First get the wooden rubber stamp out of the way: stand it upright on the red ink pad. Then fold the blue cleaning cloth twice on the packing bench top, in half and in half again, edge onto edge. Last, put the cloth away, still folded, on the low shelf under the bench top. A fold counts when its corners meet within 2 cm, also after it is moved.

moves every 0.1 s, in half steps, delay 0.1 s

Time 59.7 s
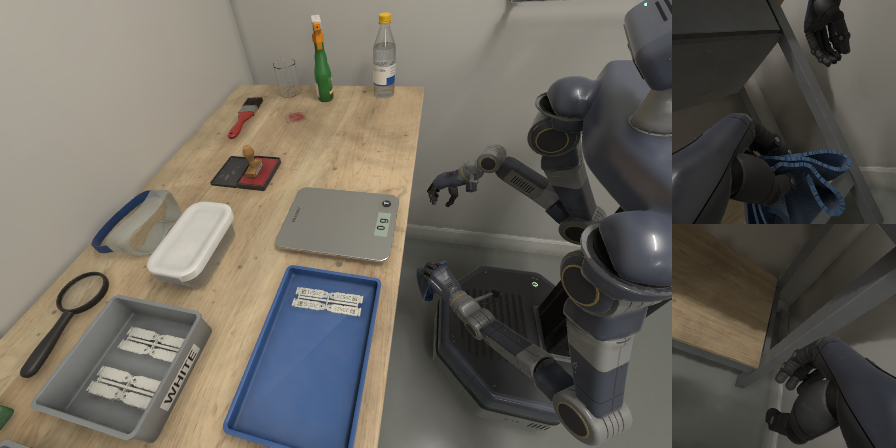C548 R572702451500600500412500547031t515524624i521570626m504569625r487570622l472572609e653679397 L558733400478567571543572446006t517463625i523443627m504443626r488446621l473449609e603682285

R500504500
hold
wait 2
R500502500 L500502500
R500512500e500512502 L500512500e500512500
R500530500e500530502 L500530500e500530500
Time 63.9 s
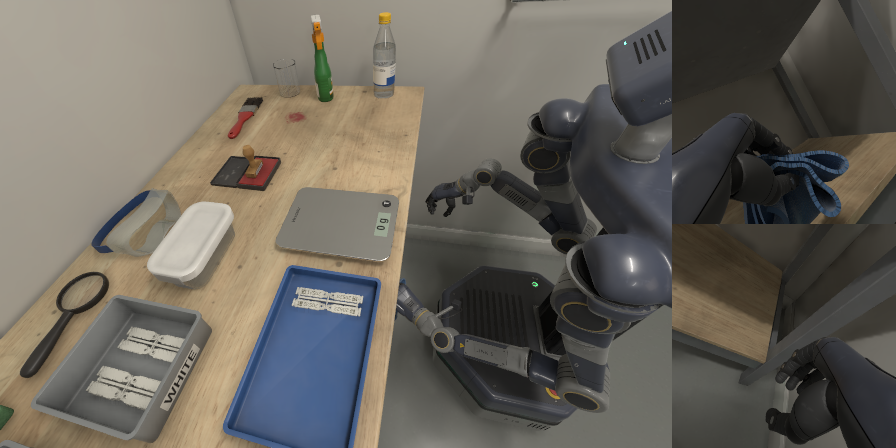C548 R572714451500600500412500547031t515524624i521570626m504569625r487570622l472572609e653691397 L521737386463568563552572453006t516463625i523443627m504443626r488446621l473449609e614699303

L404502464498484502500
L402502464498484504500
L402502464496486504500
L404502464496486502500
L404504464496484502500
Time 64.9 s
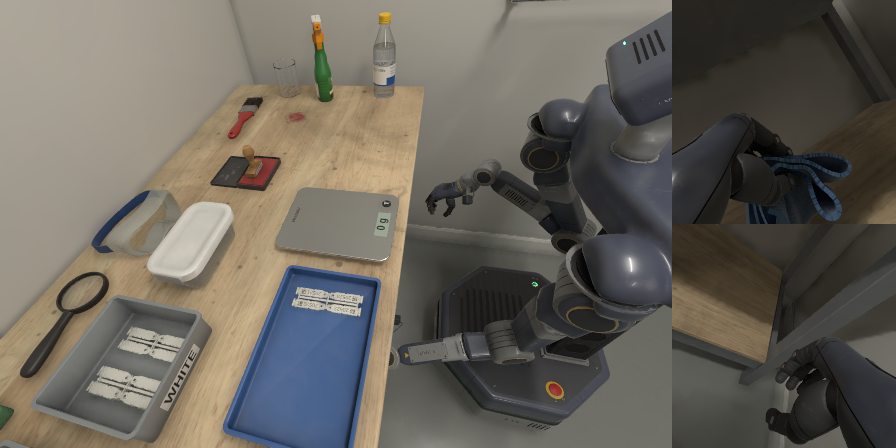C548 R572714451500600500412500547031t515524624i521570626m504569625r487570622l472572609e653691397 L474746368448569550559572463006t516463625i523443627m504442626r488446621l473449609e584701326

L540552498
L542548498
L538542496
L534538496
L530534499
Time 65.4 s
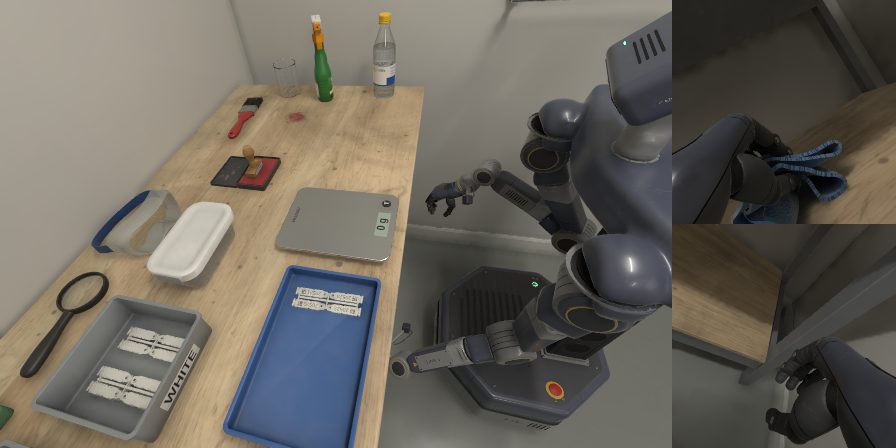C548 R572714451500600500412500547031t515524624i521570626m504569625r487570622l472572609e653691397 L483760367447569549559572463006t516463625i523443627m504442626r488446621l473449609e587702326

L524530499
L512528499
L504522500
L504516500
hold
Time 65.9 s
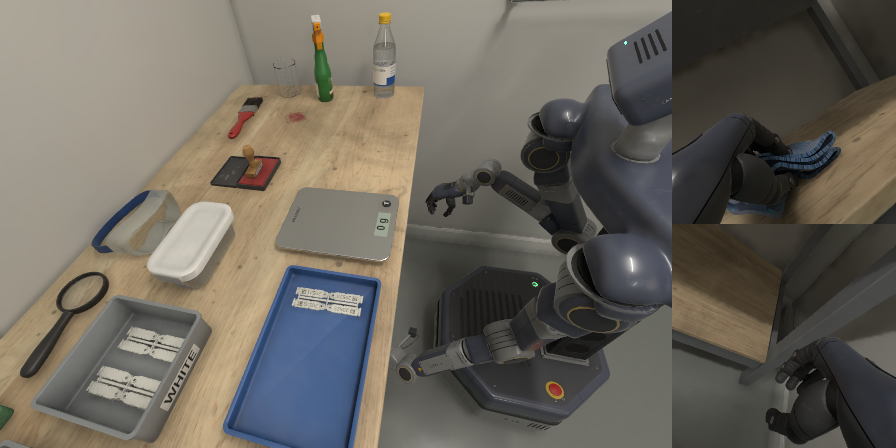C548 R572714451500600500412500547031t515524624i521570626m504569625r487570622l472572609e653691397 L488766367446568550558573463005t516462625i524443627m504442626r488446621l473449609e585701326

hold
L506510499t502479491i496515494m500507497r500499500l500499500
L506504499t500492496i497504497m500498498r500492501l498492501
L508498499t500512499i498487499m500488499r500487501l498482501
L508492499t501521500i500482499m500485499r500485501l500479501
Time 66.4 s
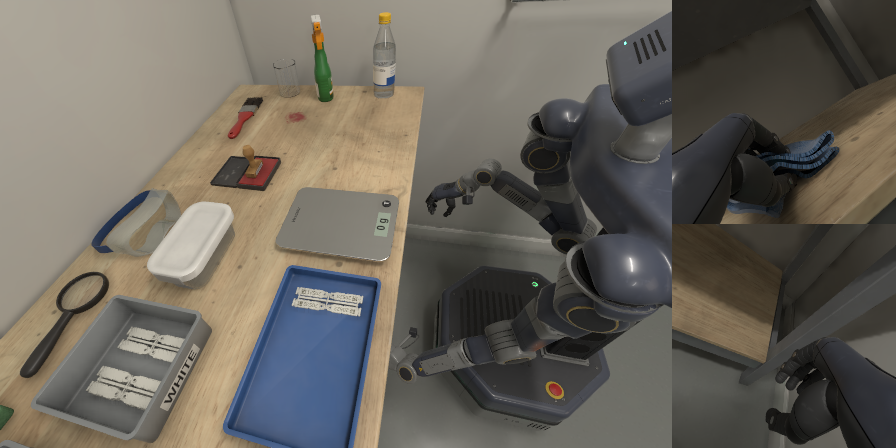C548 R572714451500600500412500547031t515524624i521570626m504569625r487570622l472572609e653691397 L488766367447568550558572463006t514462624i521442627m504440626r488443621l472447609e586701326

L504486500t501523501i500483499m500485500r500487500l501484500
L506488499t500521501m500492500r500489500l501490499
L508490499t500518500i500498499r500494500l501494499
L510490499t499516500
L518492498t499513500i500501500m500501500
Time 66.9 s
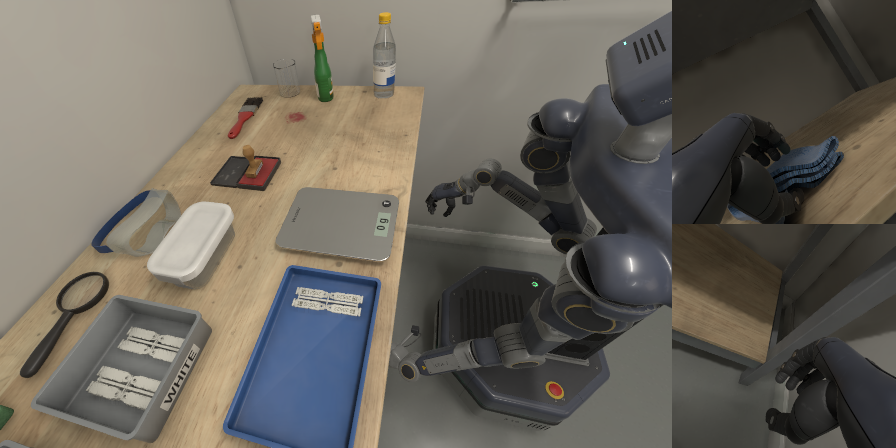C548 R572714451500600500412500547031t515524624i521570626m504569625r487570622l472572609e653691397 L490763367447569550559572463045t516482623i521423625m504423625r488423622l472422609e590702324

L528492497l500499500
L544492497
L558488496t500504500
L566478495t500501501
L570464495t500494501
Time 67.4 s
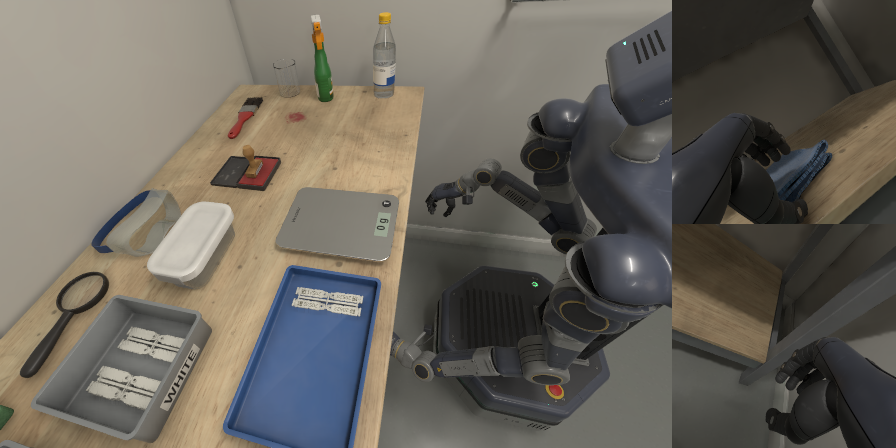C548 R572714451500600500412500547031t515524624i521570626m504569625r487570622l472572609e653691397 L501760366447569549559571463054t515492624i521424625m504424625r488423622l473421609e601702315

L578450496t500491500
L584440495t500492500
L586434495
L582436495
L566448497
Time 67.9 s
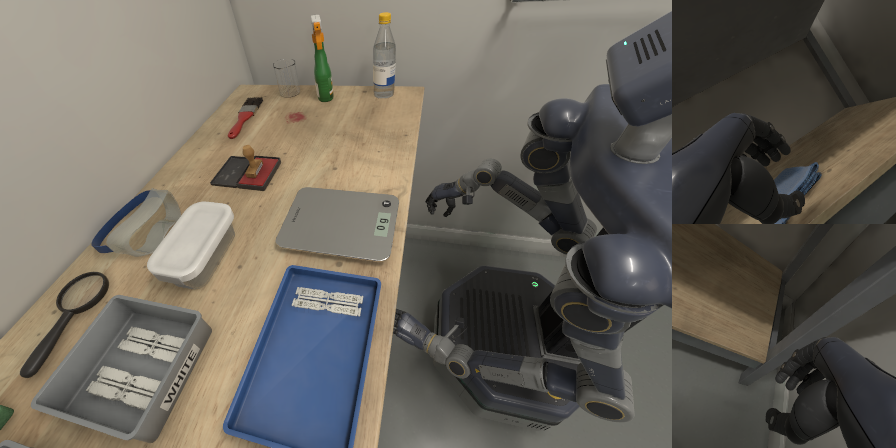C548 R572714451500600500412500547031t515524624i521570626m504569625r487570622l472572609e653691397 L523745364447569549559571463045t515483624i521424625m504424625r488423622l473421609e621695297

L548462497
L526480499
hold
L500500500
hold
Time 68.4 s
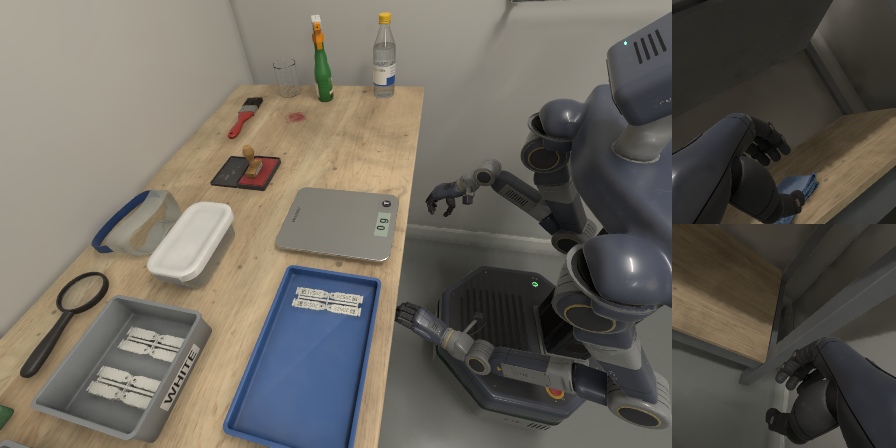C548 R572714451500600500412500547031t515524624i521570626m504569625r487570622l472572609e653691397 L532738364447569549559572463044t515483624i521424625m504424625r488423622l473421609e632688293

hold
hold
hold
hold
L500500500
